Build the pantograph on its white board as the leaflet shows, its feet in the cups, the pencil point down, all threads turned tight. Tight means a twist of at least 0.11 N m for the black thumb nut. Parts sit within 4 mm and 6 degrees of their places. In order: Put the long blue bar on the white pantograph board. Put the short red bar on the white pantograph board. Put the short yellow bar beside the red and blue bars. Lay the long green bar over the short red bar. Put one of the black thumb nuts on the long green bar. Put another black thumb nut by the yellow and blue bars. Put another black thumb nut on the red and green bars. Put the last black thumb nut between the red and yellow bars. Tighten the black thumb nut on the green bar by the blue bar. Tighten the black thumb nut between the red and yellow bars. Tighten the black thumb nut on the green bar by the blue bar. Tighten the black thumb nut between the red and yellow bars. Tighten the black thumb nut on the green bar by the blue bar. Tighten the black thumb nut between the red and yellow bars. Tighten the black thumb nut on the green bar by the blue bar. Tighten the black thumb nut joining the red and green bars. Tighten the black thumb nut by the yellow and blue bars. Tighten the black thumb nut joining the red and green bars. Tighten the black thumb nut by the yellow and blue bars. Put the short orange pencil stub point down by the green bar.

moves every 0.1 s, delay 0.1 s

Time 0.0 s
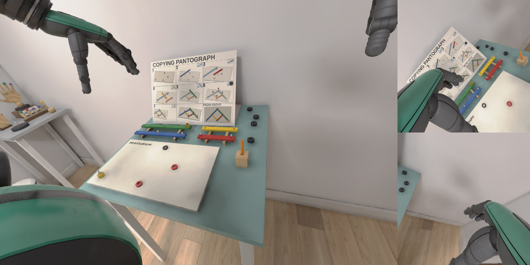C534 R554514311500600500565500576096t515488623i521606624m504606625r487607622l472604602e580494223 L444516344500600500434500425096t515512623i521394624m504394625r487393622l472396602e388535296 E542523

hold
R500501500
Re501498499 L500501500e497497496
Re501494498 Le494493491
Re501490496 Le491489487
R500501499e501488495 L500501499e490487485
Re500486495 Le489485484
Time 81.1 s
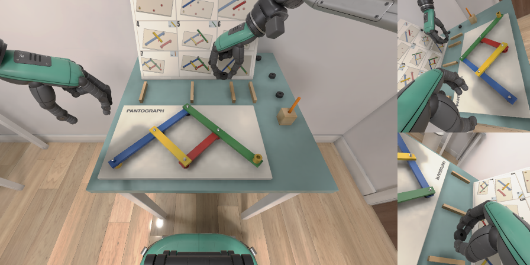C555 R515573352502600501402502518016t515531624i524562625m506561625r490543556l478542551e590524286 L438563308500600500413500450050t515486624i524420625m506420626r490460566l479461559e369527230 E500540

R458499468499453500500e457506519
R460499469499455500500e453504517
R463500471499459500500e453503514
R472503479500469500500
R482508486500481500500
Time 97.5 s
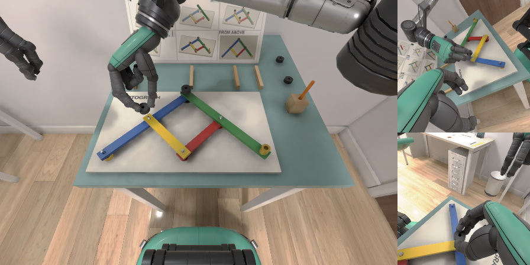C558 R468564308514588454404501472014t515531624i524558625m506562625r490542558l478541553e554522295 L413545311499600499402499482050t515486624i524420625m506420626r490460566l479461559e370525235 E500540

R500500500r500500502 L500501500
R500501500t500503499i500501500m500497499l500500501e499497498 Le500496498
Rr500499502l500500502e498494497 L500501500e500491497
Rt500502500m500498499l500499502e497491495 Le500486495
Rt500504500r500499502e495492494 Le500484494
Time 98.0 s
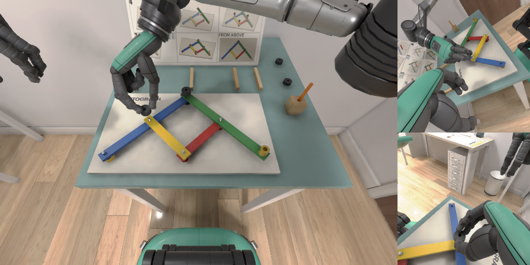C558 R468566309514588454404501473015t515531624i523558625m506562626r490542560l479540555e554523295 L413547311499600499402499482050t515486624i524420625m506420626r490460566l479461559e370526235 E500540

R500501500t500505499i500499500m500497499e494489492 Le500481494
Rm500496499r500500499l500500499e493488491 Le501479494
Rt500504499e492487491 Le501478494
Rt500503500r500500499e492487491 Le501479495
R501501501t500502500m500497499r500500501l501500501e492488491 Le501480496
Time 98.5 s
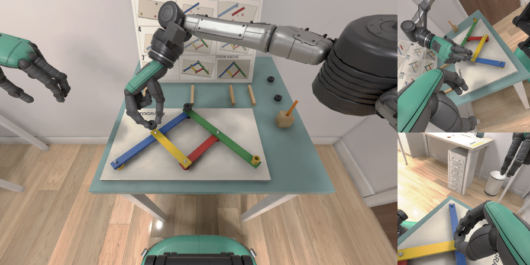C554 R468580315514588454404501473014t515531624i524558625m506562626r490541561l478540555e550530297 L413561318499600499402499482050t515486624i524420625m506420626r490460566l479461559e370528239 E500540

Re491489491 Le501481496
R500499500501500500500r500500502e491488490 L501499500e501480496
Rt500502499l500500501e491489491 Le501481497
Ri500501500r500500502l500500501e492491493 Le501485498
Rl500500502e494494495 L500500499e501490498
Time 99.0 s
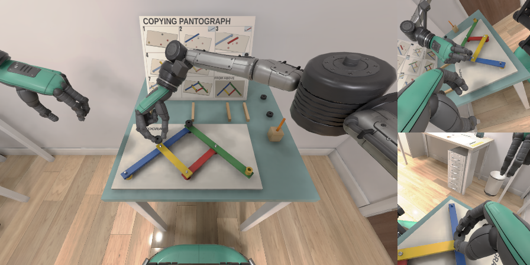C551 R468591321514588455404501473015t515530625i524558625m506562626r490541563l479540556e546537299 L413573323499600499402499482050t515486624i524420625m506420626r490460566l479461559e371532243 E500540

R500499500 L500499500500501499500e500494498
hold
L500499500
hold
hold
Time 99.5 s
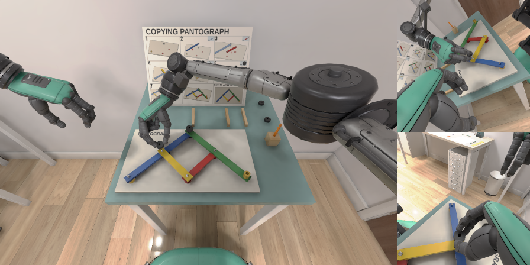C550 R468595322514588455404501473015t515530625i524559625m506562626r490541564l479539558e545539299 L413577325500600499401500483050t515486624i524420625m506420626r490460566l479461559e371532244 E500540

hold
R500505501499500500500r500500501
R499512502
R499515502498500500500e491515496
R500513501e494514497
R501508500e498510498
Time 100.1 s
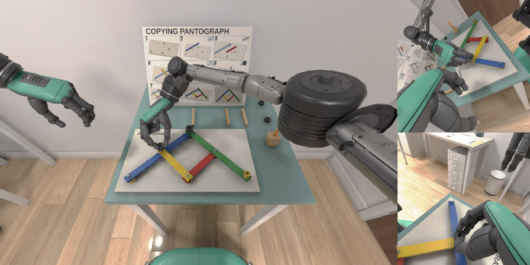C550 R468600323514587453404500473015t515530625i524559625m506562626r490541565l479539558e542544298 L413576325500600499401500483050t515486624i524420625m506420626r490460566l479461559e371532244 E500540

R501503500e500506499
R500500500e499504499
R499501501e498504498
R499501500
R499502499
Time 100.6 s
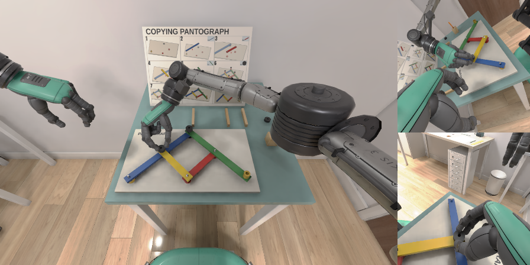C550 R468601323514587453404500473015t515530625i524559625m506562626r490541565l479540558e541546297 L413576325500600500401500483050t515486624i524420625m506420626r490460566l479461559e371532244 E500540

hold
R500502499
R500503500
R501504500500503500500t500504499r500500499
R502504500500516500500
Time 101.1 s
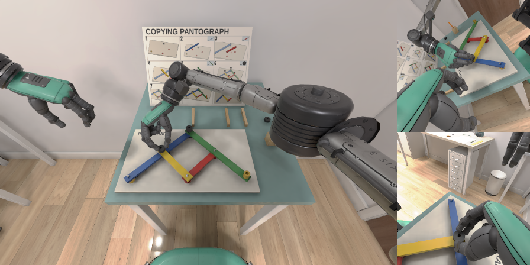C550 R468601323513587453404500473015t515530625i524558625m506561626r490541565l479540558e541546297 L413576325500600500401500483050t515486624i524420625m506420626r490460566l479461559e371532244 E500540

R504504501501529500500l500500499
R505504500501535500500t500505499e562498500
R505504499500534500500t500505499i500500501r499500498e553493497
R504504499500532499500t500506499m500497499l500500498e544489495
R503504499500531499500i499499500r500500498e536485495
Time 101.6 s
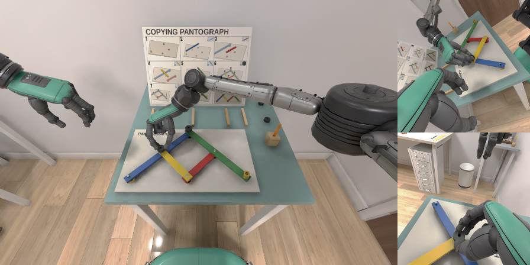C550 R468602323492587452401500516014t515530624i524558625m506562626r490541564l479540558e563545298 L413576325500600500401500483050t515486624i524420625m506420626r490460566l479461559e371532244 E500540

R503504498500531499500t500504499i499500500m500498499e530477496
R504504498500532500500e522465497
R503504497500529500500t500503499l501500501e509458499
R502504498500522500500r500500501e498457500
R502504498500516500500e488459501
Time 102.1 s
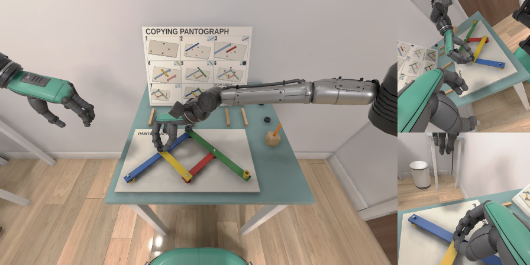C550 R469602323468588464426501567014t515530624i524558625m506561625r490540562l479540556e576528296 L413576325500600500401500483050t515486624i524420625m506420626r490460566l479461559e371532245 E500540

R502504498500514499500t500503500r500500502l500500501e488467500
R502504497499514499500t501505500r500500501
R502504497499514499500t501505499r500500499l500500499
R502504498499515500500
R502504498500516499500t500503499e516537497
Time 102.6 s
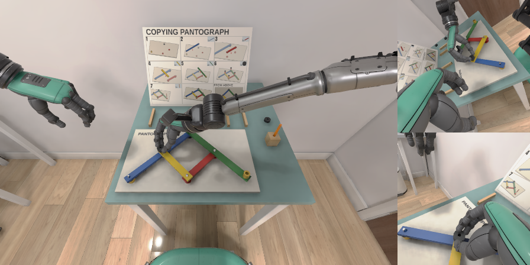C550 R470602323460588474445500584014t515531625i524559625m506562626r490540563l479540557e577525295 L413577325500600500401500483050t515486624i524420625m506420626r490460566l479461559e371532244 E500540

R502505496500528499500e510543497
R502504496500541499500t500502500r500500501l500500501e498542499
R502503497500534500500e492528501
R501503499500517500500m500499500r500500502
Rl500500501
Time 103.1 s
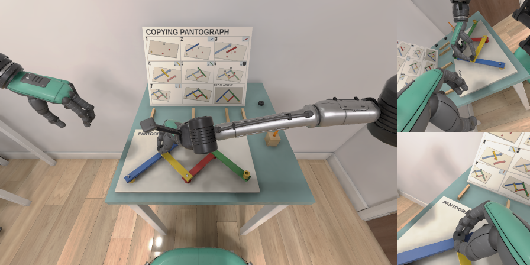C550 R470602323453588496490499600015t515530625i524558625m506561625r491540563l478539557e578540295 L413576325500600500401500483050t515486624i524420625m506420626r490460566l479461559e371532245 E500540

Ri500501500
Rt500502500
Rt500501500i500501500
Rt500499500m500501500l500500499
Rt500499500i500501500m500502500
Rt500498500i500503500m500503500
R501502500t500498500m500503500
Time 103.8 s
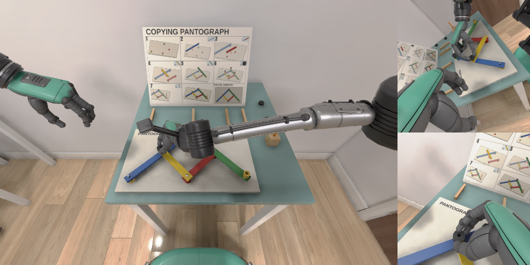C550 R470602323453588497492499600017t515528625i524558625m506562625r491540564l478539557e578540295 L413576325500600500401500483050t515486624i524420625m506420626r490460566l479461559e371532244 E500540

R501499500t500495500i500508501m500505500l500500501
R501491500t500491499i501517501m500510500r500500501
R503482500t500487499i500523500m500514500l500500502
R516481506500498498500i500515500m500512500r500500501
R533486514500496495500t500494500i499506500r500500501l501500501e526478490
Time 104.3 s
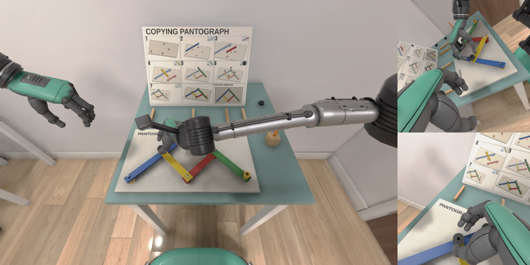C550 R470599323453588497492499600038t515520625i524573625m506573626r491540565l478539558e578538295 L413576325500600499401500483050t515486624i524420625m506420626r490460566l479461559e371532244 E500540

R548493521500494493500l501500501e535477484
R556498525501492492500i500499500e537479480
R560502527501492491500
R561501527501492491500t500501500
R561501526502492491500
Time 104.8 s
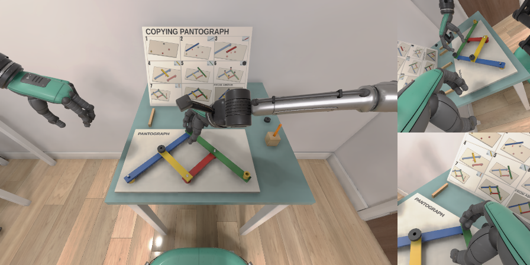C550 R494596333464593493481500598051t515514624i524580625m506580626r491540566l479539559e594528287 L413576325500600499401500483050t515486624i524420625m506420626r490460566l479461559e371532244 E500540

R561502527502492491500e523488479
R561503526502491491500e520490480
R561502527503491491500e516494483
R561502526503492490500e514497484
R560502526503492490500
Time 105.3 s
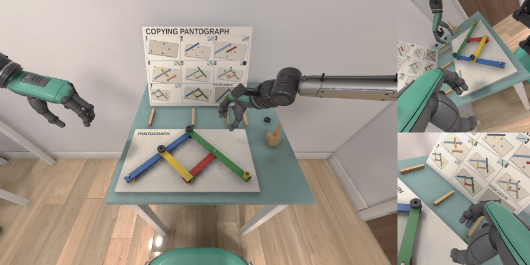C550 R526597346480598492467501594050t515514624i524579625m506580626r491540566l479539559e606524276 L413576325500600500401500483050t515486624i524420625m506420626r490460566l479461559e371532244 E500540

R560502526504492491500
R561505525504491491500
R559505525504492492500
R555508524504492492500
R539516516503494494500e499508503
